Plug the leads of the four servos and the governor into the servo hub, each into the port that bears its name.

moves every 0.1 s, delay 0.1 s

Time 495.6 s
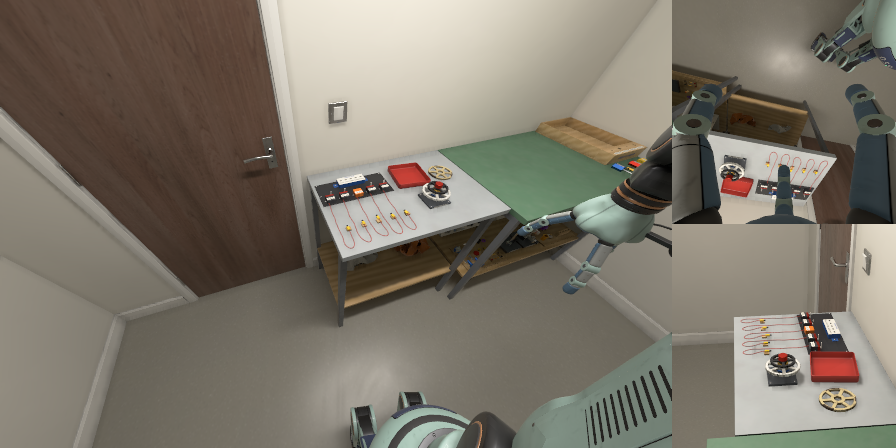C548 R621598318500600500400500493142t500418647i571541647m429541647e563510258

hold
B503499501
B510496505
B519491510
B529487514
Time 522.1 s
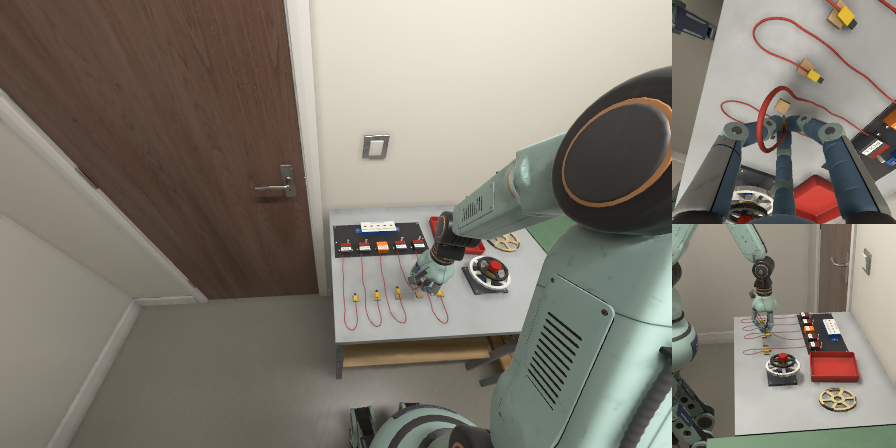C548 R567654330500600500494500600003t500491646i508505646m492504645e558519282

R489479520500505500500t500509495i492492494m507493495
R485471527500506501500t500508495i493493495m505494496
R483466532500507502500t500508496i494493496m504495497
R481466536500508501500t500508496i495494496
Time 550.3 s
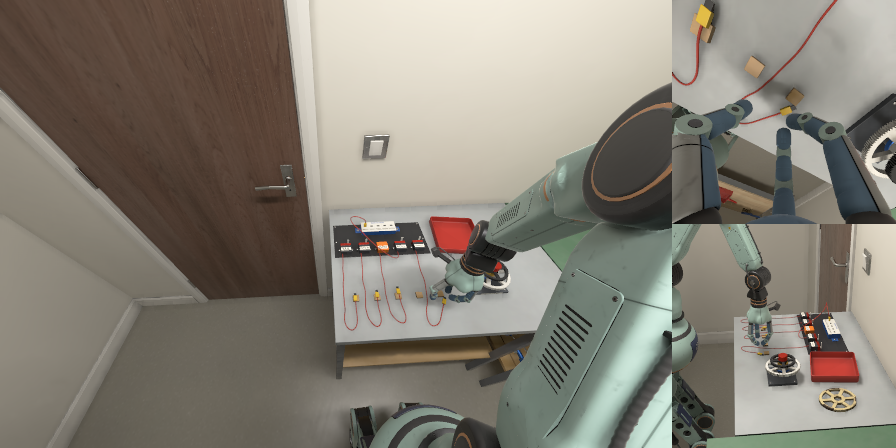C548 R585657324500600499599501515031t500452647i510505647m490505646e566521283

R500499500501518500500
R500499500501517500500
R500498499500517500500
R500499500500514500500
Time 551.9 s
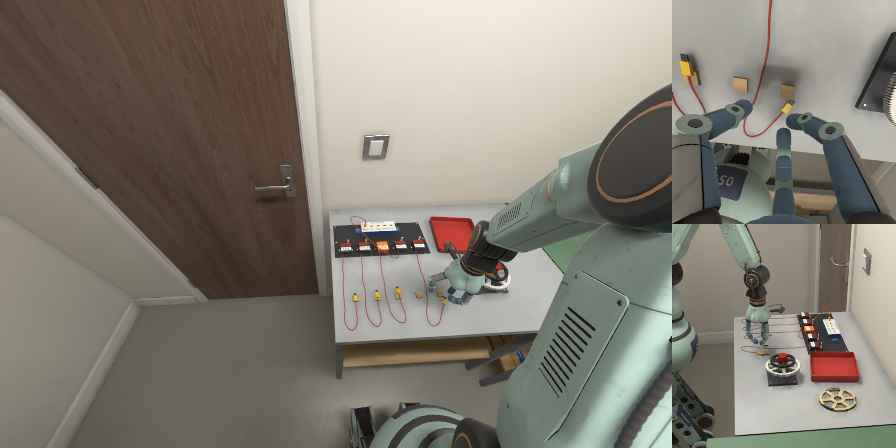C548 R585657324500600500595500470031t500452647i510505647m490505646e566520282

Rt500479502i539523506m460523506
Rt500475500i552530500m448530500
Rt500479498i545526494m455526494
Rt500487498
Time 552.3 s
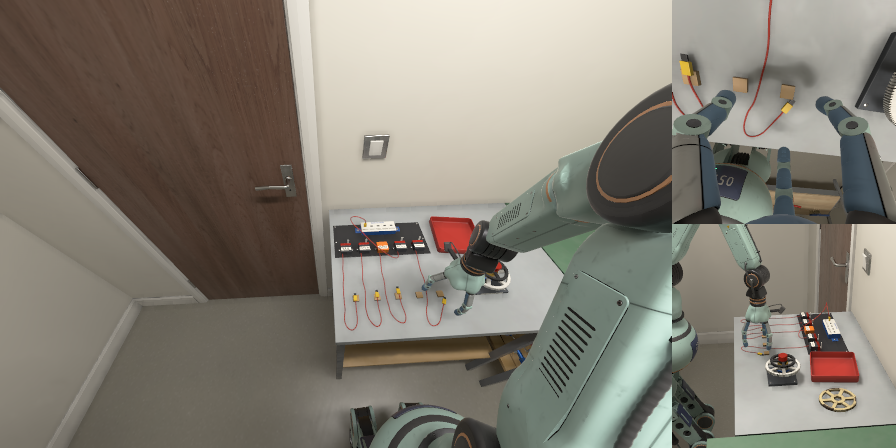C548 R585657324500600500595500470113t500428649i552530653m448530653e566520282

Rt500492498
hold
hold
R502505499t500509501i493496500m507496500
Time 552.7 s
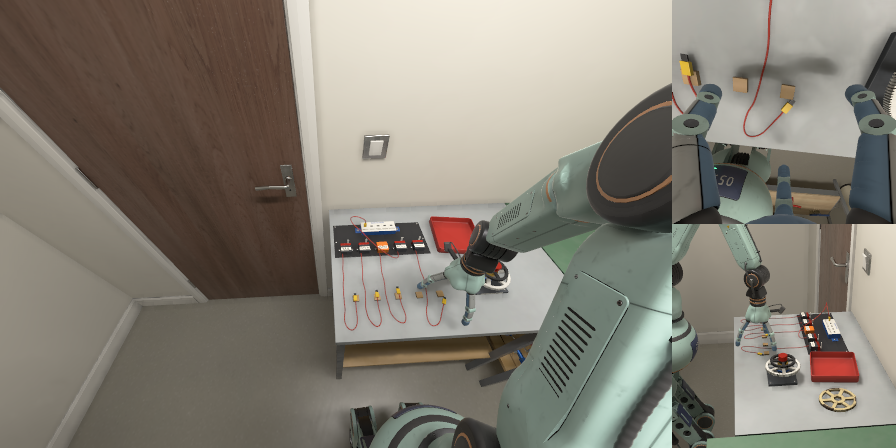C548 R585657324500600500595500470142t500418646i570541646m429541647e566520282

R504510498500501500500t500515500i489494500m511494500
R504511498t500512500i490494500
R503509499500501500500t500508499i490494499m509495499
R502507499t500505500i490494500m510495500
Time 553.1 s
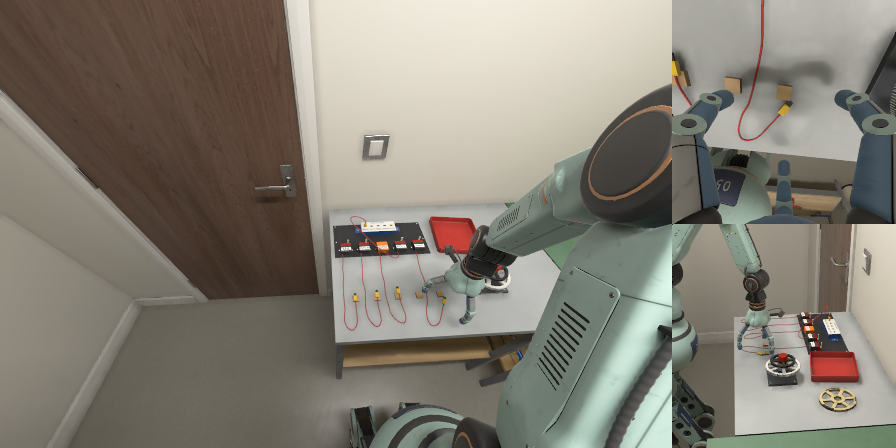C548 R586660323500600500595500469122t500431647i560535647m440535647e567522284

R501505499t500505500i490494500m510494500
Rt500505500i489494500m511494500
Rt500507500i490494500m510494500
Rt500508500i490494500m510494500
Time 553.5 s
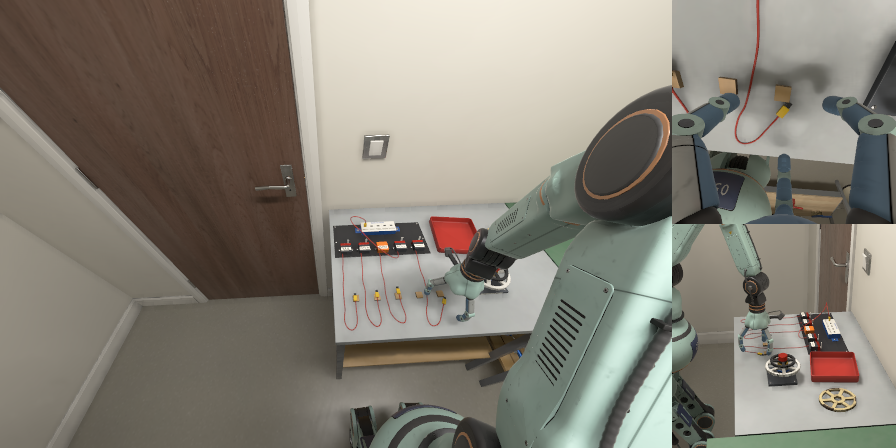C548 R587662323500600500595500469099t500438647i547527647m452528647e568523285

Rt500509500i489494496m510494497
Rt500509500i490494492m510494493
Rt500509500i488493487m510494490
Rt500509499i490494490m511494489
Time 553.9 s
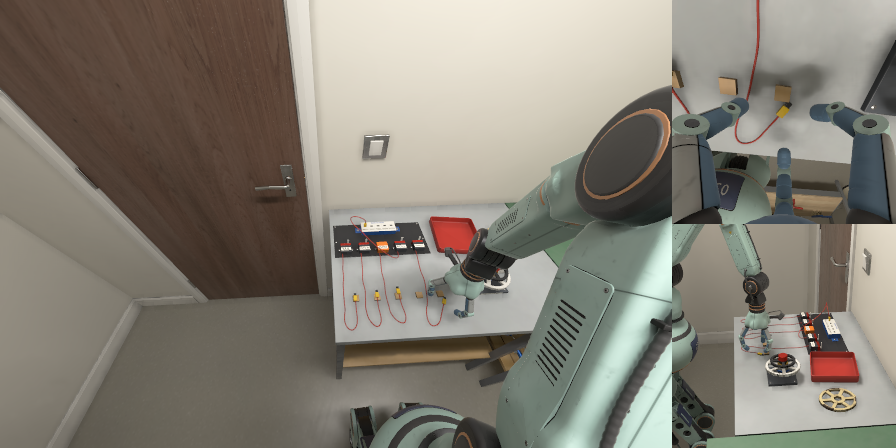C548 R587662323500600500595500469071t500449647i534519641m465520642e568523285

Rt500511493i490494494m510494492
Rt500512490i491495498m509495496
Rt500513488i490494499m508495499
Rt500511492i495497500m505497500
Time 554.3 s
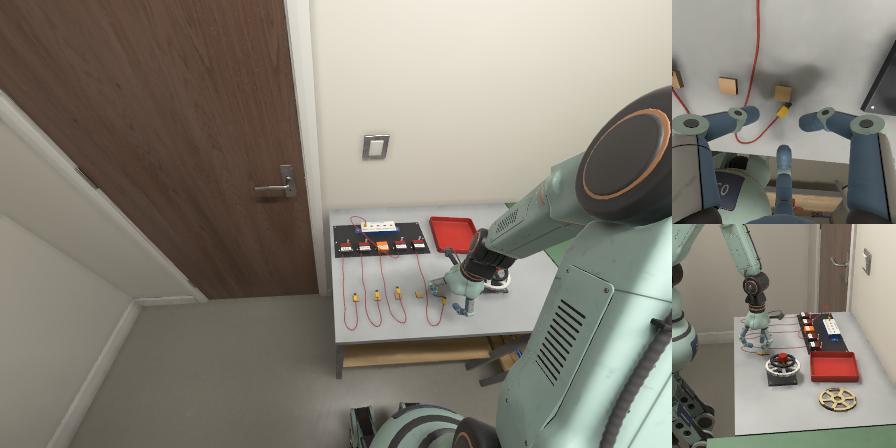C548 R587662323500600500595500469043t500463639i522512633m477513633e568523285

Rt500509496i496498500m505497500
Rt500506499m504498500
Rt500505500
Rt500504500
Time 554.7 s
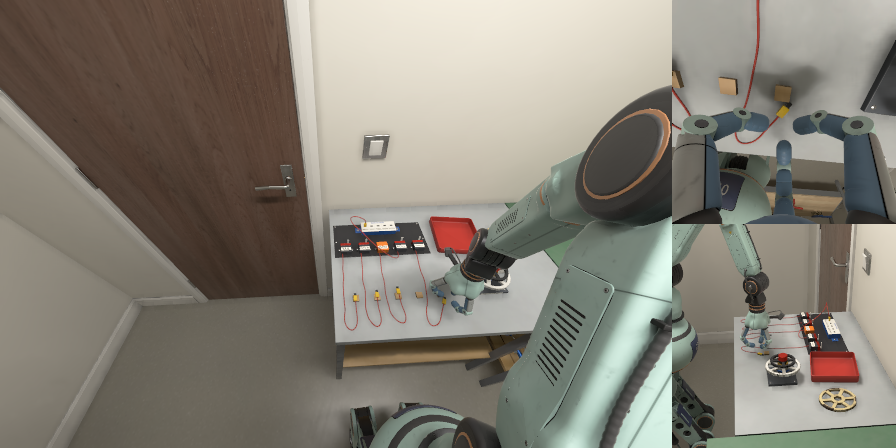C548 R587662323500600500595500469027t500474633i517510633m483510633e568523285

Rt500503499i499499499m501499499
Rt500504498i496498498m504498498
Rt500501499i499499499m501499499
Rt500503499i497498498m503498498
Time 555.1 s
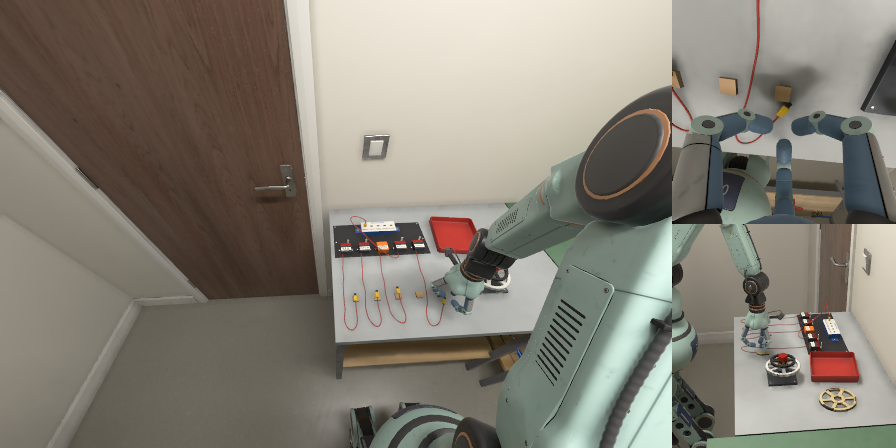C548 R587662323500600500595500469021t500479632i515509632m485509632e568523285

Rt500500501i501500500m499500500
Rt500502499i498499499m502499499
Rt500502501i502501502m498501502
hold
hold
Rm499501500
Ri501501500
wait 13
R500508500
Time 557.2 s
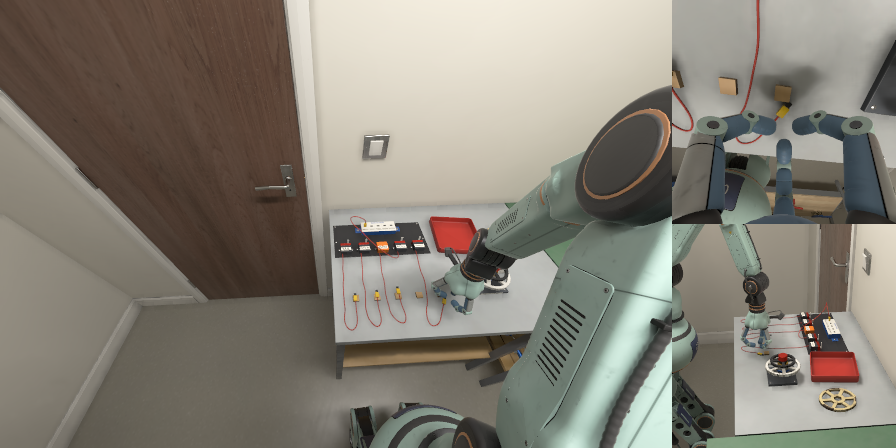C548 R587662323500600500595500469021t500482633i516509633m484509632e568523285

R500517500
R500520500
R500517501
R500510500
